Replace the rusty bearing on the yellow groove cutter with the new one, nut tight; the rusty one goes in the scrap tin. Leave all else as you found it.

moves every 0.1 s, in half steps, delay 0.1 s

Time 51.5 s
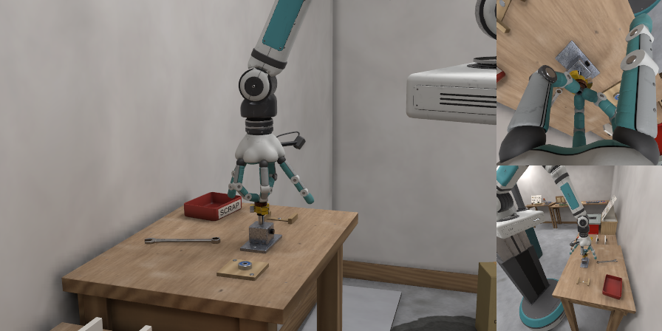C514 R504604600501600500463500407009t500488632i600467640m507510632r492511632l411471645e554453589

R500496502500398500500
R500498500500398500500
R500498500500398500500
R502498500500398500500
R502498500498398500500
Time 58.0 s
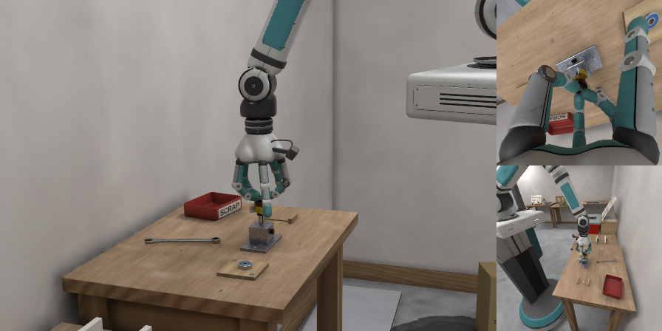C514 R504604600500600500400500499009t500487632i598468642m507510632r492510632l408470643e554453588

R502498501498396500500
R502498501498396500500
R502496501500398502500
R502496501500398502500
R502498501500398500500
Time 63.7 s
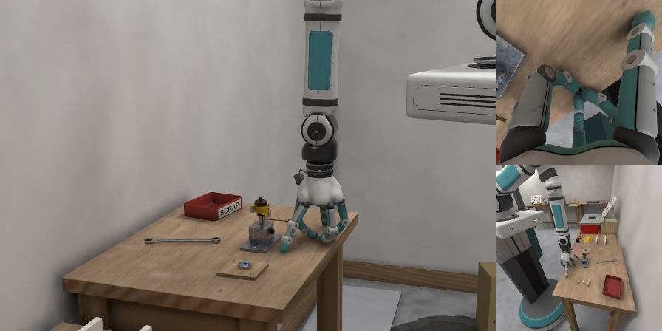C514 R537628603500600500586500448011t500486632i602467639m508511632r492510632l396466635e550463599

R496426499t500493500i504499497m504506500r496506500l497499498
R487408499500504500500t500490501i508498493m506508501r494509501l494498496
R474410496500516500500t500490501i508498494m507508501r494509501l494498495
R462422497500534500500m505506501l496499497
R456442496500560500500t500497500i509497492l497499498
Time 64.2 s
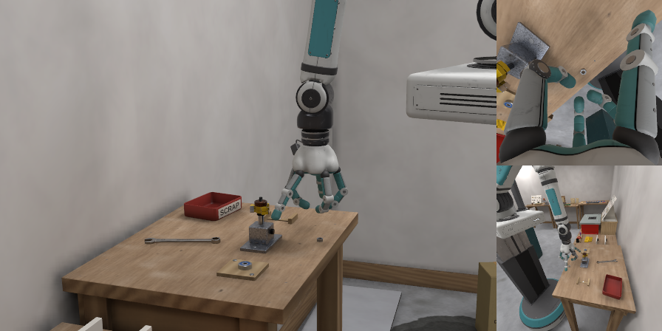C514 R532607603500600500581500441033t500475633i604466637m514519632r486519633l390464631e562446593

R454458497498584500500
R446470497498594500500l499500499
R437476495500594500500i504499496
R435484493500594500500i504499496
R435490493500594500500
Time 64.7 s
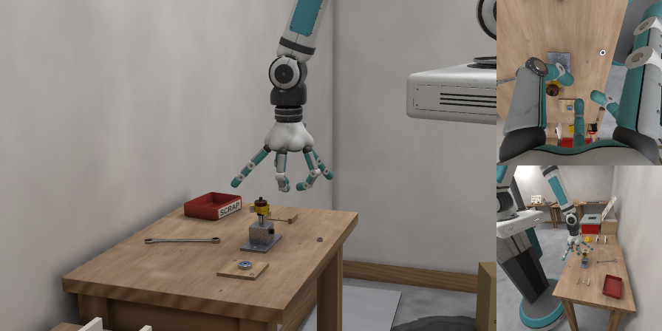C514 R516597601500600500512500401038t500473633i609465633m516522633r484521633l388464630e561445589

R446504497500582500500
R460520497500564500500
R477528497500540502500
R494530499500516502500
R502530501
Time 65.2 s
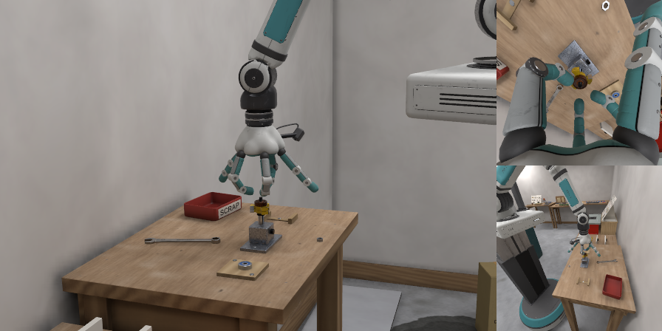C514 R504602600500600500454500411038t500473633i609465632m516522633r484521633l388464629e555452588

R504528501
R502518500
R502506500
hold
hold
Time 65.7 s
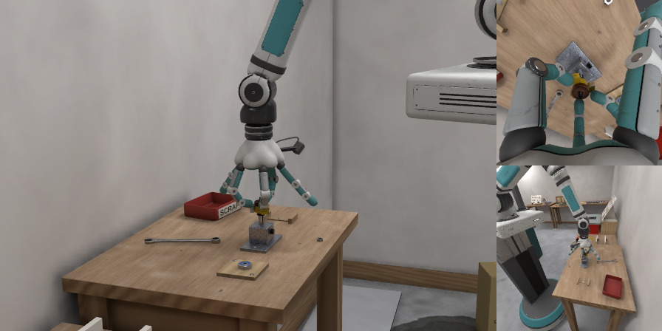C514 R504607600500600500454500411038t500473633i609465632m516521633r484521633l388464629e553455589

Rt500503500m498498500r502498500
Rt500505500m497496500r503496500
Rt500505500m497496500r503496500
Rt500505500m497496500r503496500
Rt500504500m497496500r503496500
Rt500504500m500500499r503496500
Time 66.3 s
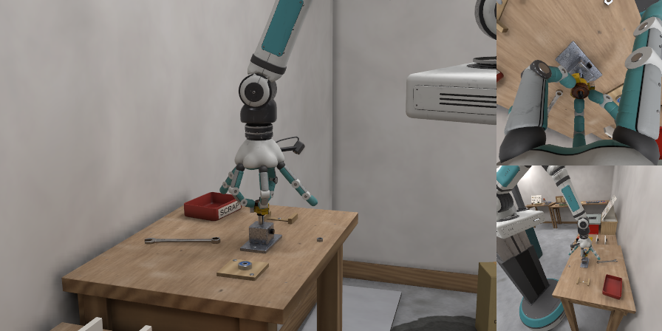C514 R504607600500600500454500411027t500479633i609465632m513518633r488517633l388464629e553455589

Rt500500499m499499499r501499499
R502500501t500504497i502499498m497496497r502497497l502500502
Rt500507494i499500501m494492494r504494494l504501504
Ri495501504m495492495r504494495l506502505
Rt500506496i494502505m495493496r504495496l506502505
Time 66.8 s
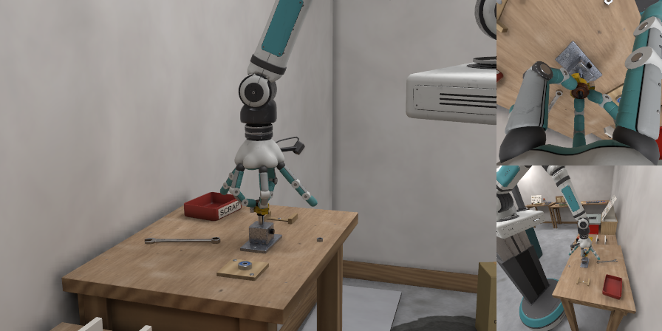C514 R504607600500600500454500411023t500481632i608465634m512517632r489515632l391464632e553455589

Ri494502505m496494496l506502505
Ri495502504l506502505
Rl506502504
Ri497501502l506502504
R504496501l506502504
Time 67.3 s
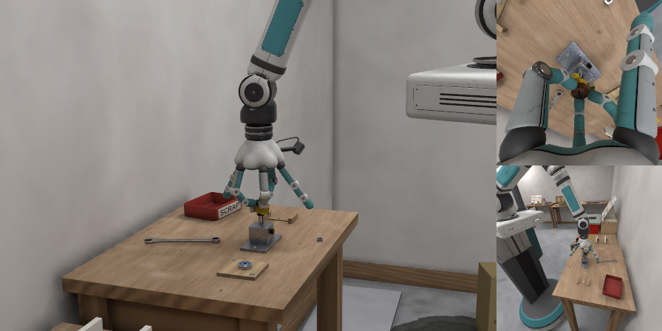C514 R504607600500600500454500411023t500481632i601467640m512517632r489515632l400467639e553455589

R504490501t500507495m495493495r504494496l507502504
R502484501t500508495i499500501m494492494r505493495l507502504
R502482501t500509494i498501501m494491493
R504484501t500508495m494492494l505502502
R504484501i499500501
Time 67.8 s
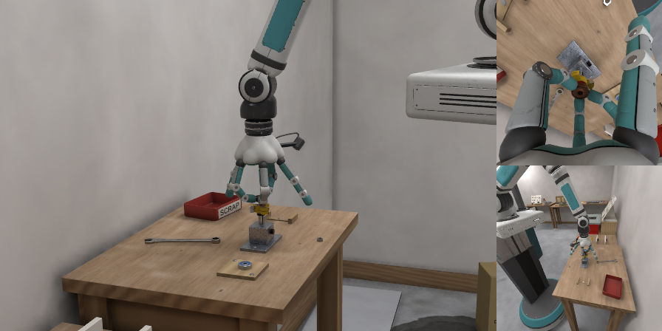C514 R504604600500600500454500411023t500481632i597469641m512517632r489515632l408470644e554453589

R502482501i497501501m494491494l503501501
R502476501t500508494
R503464503500502500500t500507495i498500501m495493495r504494496
R498444511500506500500t500506496i496501502m496494496r503495497
R490436525500508500500i496501502
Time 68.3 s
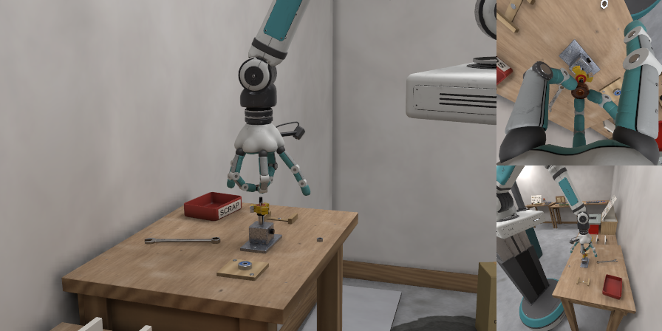C514 R504595602500600500452500412023t500481632i595469643m512517632r489515632l411471645e559447588

R477450551498508500500i497501501
R466474574498510500500i498501501
R465506585500510500500i498501501
R463526585502508500500
R464534583502506500500r504495496
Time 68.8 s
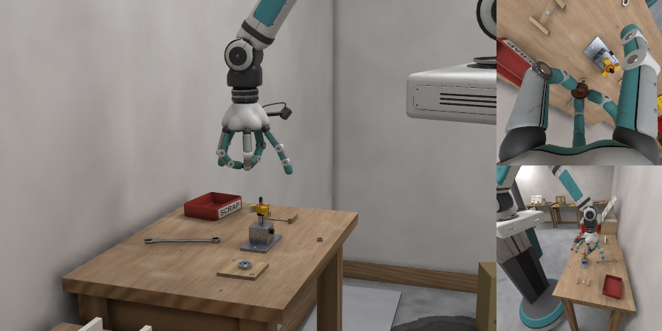C514 R495591621500600500445500417023t500481632i590471645m512517632r489515632l411471645e558452597

R464534583500506500500t500508495m495492495r505494495
R465534585500508502500t500509494m494492494r506493494
R465534585500508502500t500507495i499500500m495493495r504495496
R464534583500506502500
R464534583502506501500t500506496m496494496
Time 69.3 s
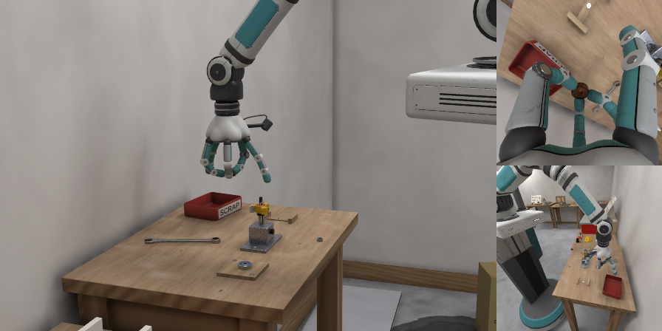C514 R484602644500600499440500420023t500481632i589471645m512517632r489515632l411471645e551471610

R465536578502506501500t500507495m495493495r504494496
R471538569500506502500t500508494m495492494r504493495
R481536548500506502500t500509494m494491494r505493495
R490528527t500507495m495493495r504495496
R497514511502502501500t500506496m496494496r503495497
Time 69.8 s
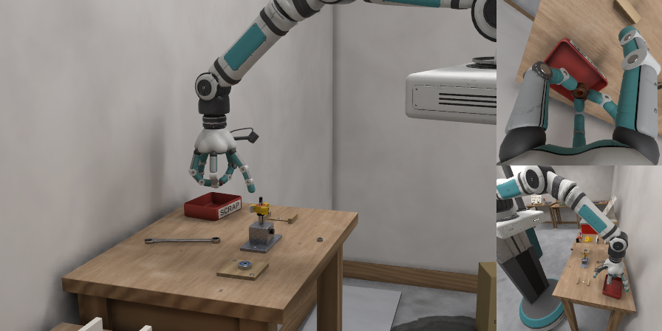C514 R476612660500600500436500423023t500481632i589471645m512516632r489515632l411471645e549490617

hold
hold
hold
R501516498500494500500
R499534494500490500500
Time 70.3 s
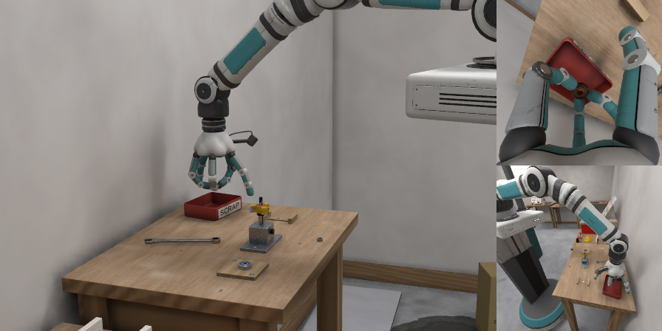C514 R476614660500600500437500423023t500481632i589471645m512516632r489515632l411471645e548492617

R501542494
R501536498
R503532497
R504524499
R502512500
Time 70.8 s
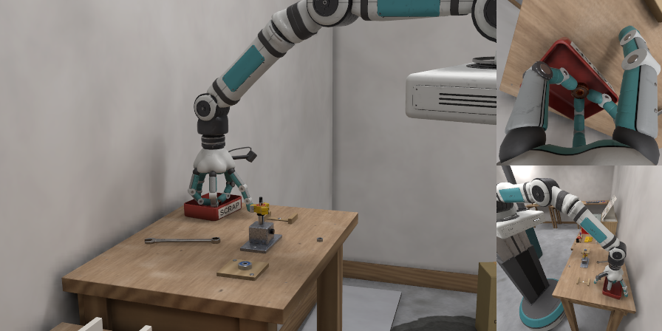C514 R476624659500600500439500421023t500481632i589471645m512516632r489515632l411471645e547501617

hold
R502498500500498500500
hold
hold
R504496501t500505497m497496497r503497497
R504494501t500502499m499498499r501499499
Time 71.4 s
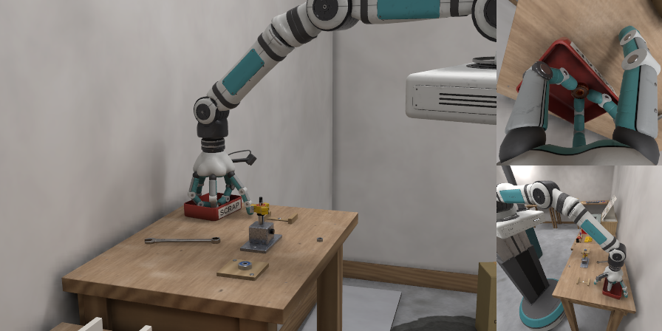C514 R476625659500600500439500420023t500481632i589471645m512516632r489515632l411471645e547502617

Rt500499500m500501500r499500500
R502492500r499500500
R502476500t500499500m500501500r499501500
R503458497t500499499m501500499
R505440488498492500500t500497499m502502499r498503499
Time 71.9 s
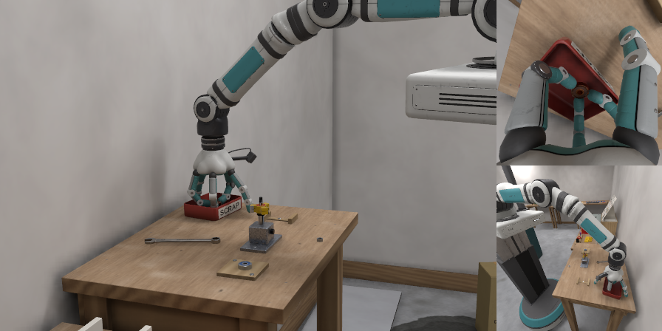C514 R476621659500600500439500420027t500479633i589471645m513518633r488516633l411471645e547497617

R508430473498484500500t500494500i508497496m504505500r497505500l492497496
R514434447500480500500i513496492m503504500r497505500l487496493
R518446422500480500500i513496492l487496492
R521462408500480500500i513496491l487496491
R522472404500482500500i510497493l489496492
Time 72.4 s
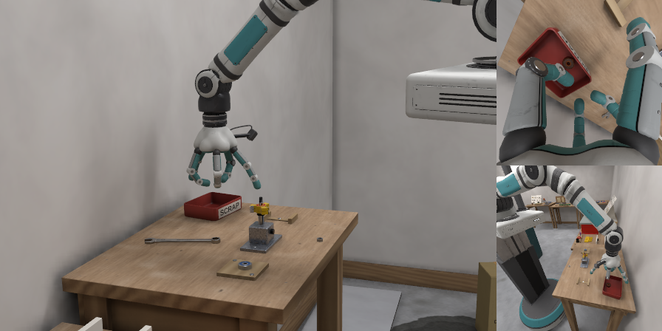C514 R478605645499600500453500412038t500473632i600467638m516522632r485521632l399467638e549475609

R524478404500482498500
R524478402500482498500i505498496l494498495
R522478402498482500500i505498496
R522478402498482500500m499500500
R524480402500482498500
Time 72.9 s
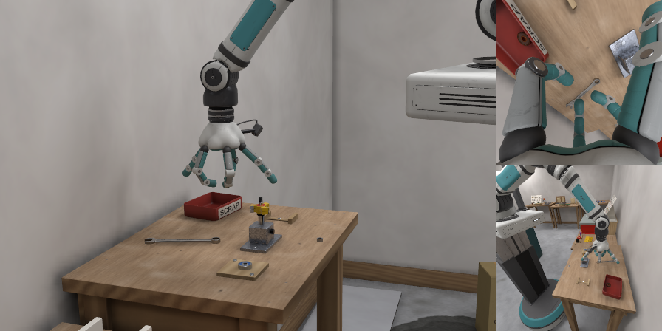C514 R483600621500600500467500406039t500473632i610464631m516522632r484522632l388463630e550463598

R522478402500482500500
R522478404498482500500
R522478404498482500500
R524478402500482498500
R524480402500480498500
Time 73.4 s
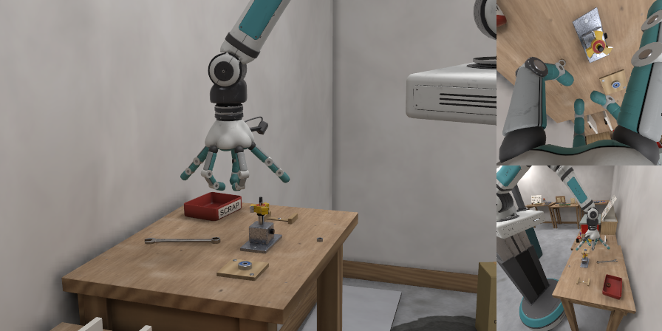C514 R490594591500600500486500401038t500473632i613463629m516522632r484522632l388463630e554451580

R522486402498478500500
R521496407498478500500
R521526417500476500500
R517558432500474500500
R512578456498476500500
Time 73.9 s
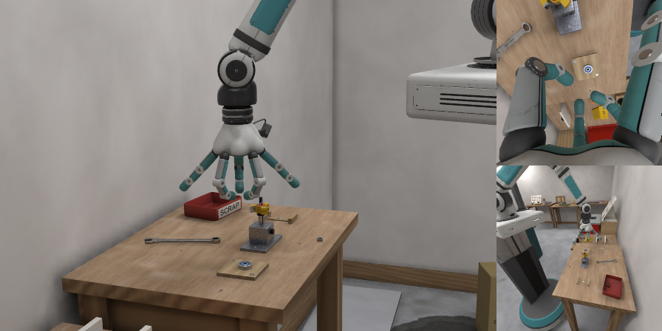C514 R495597565500600501508501400038t500473632i613463629m516522632r484522632l387463629e553452568

R507582478498480500500
R504566491498488500500
R503544497498492500500
R504520499
hold
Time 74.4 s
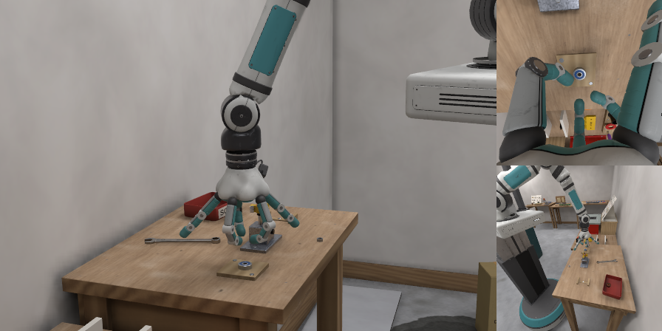C514 R495614560500600500522500402038t500473632i613463629m516522632r484522632l387463629e546463565

hold
hold
R502516501
R502532501
R502538500
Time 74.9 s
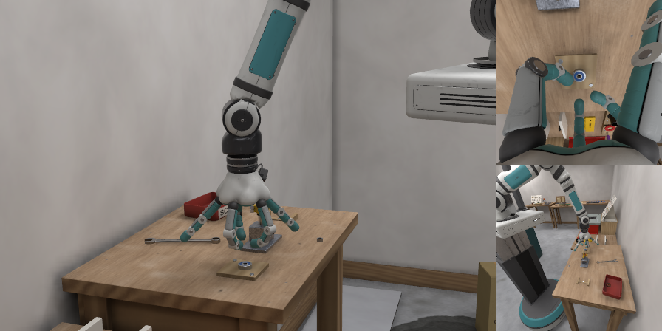C514 R496616560500600500522500402038t500473632i613463629m516522632r484522632l387463629e546464565

R502534500
R502528500
R502524500
R502518501
R504510501
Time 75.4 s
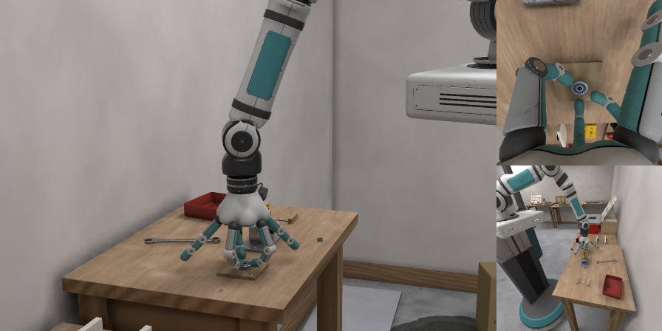C514 R496626560500600500522500402038t500473632i613463629m516522632r484522632l387463629e542473565

hold
R502500500
hold
hold
Rt500502500m500499500r501499500
Rt500505500m498496500r503496500
